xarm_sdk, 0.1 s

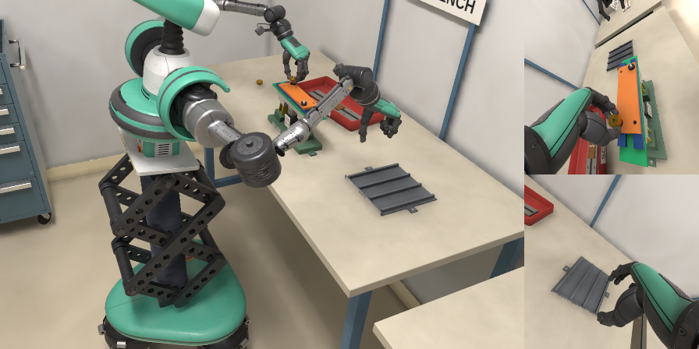R 491 -410 1074, 1 0 -100, 100 -1 1, 65, tips 15 6 125, 24 86 126, 6 87 125, -10 40 66, -21 39 59. L 488 64 1041, 1 0 -100, -43 90 0, 20, tips 15 -27 124, 24 -62 126, 6 -61 125, -10 -41 57, -22 -41 52. Base. Camera -279 -1309 1750, 35 73 -58, 91 -41 2
right.set_servo_cartesian([490.6, -409.7, 1073.8, 179.6, 0.2, 89.4])
right.set_gripper_position(576)
right.move_thumb(15.4, 6.4, 124.5)
right.move_index(23.7, 86.2, 125.6)
right.move_middle(6.3, 86.7, 125.4)
right.move_ring(-9.7, 40.1, 66.3)
right.move_little(-21.4, 39.4, 59.1)
left.set_servo_cartesian([488.0, 63.9, 1041.5, -179.8, 0.7, -154.3])
left.set_gripper_position(173)
left.move_thumb(14.6, -27.2, 124.4)
left.move_index(23.8, -62.2, 126.0)
left.move_middle(6.4, -61.3, 124.9)
left.move_ring(-10.0, -41.3, 57.1)
left.move_little(-21.6, -40.9, 51.6)
base.move(0.0, 0.0, 0.0)

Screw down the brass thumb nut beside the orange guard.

right.set_servo_cartesian([490.5, -410.0, 1074.0, 179.5, 0.2, 89.4])
right.set_gripper_position(581)
right.move_thumb(15.5, 5.8, 124.5)
right.move_index(23.7, 86.4, 125.6)
right.move_middle(6.3, 86.8, 125.4)
right.move_ring(-9.7, 40.1, 66.4)
right.move_little(-21.4, 39.5, 58.4)
left.set_servo_cartesian([486.6, 63.5, 1040.3, -179.9, 0.3, -180.8])
left.set_gripper_position(44)
left.move_thumb(16.4, -40.1, 120.5)
left.move_index(22.2, -52.9, 123.2)
left.move_middle(6.2, -56.0, 122.2)
left.move_ring(-10.1, -41.4, 56.9)
left.move_little(-21.5, -41.7, 50.9)
base.move(0.1, 0.0, 0.0)
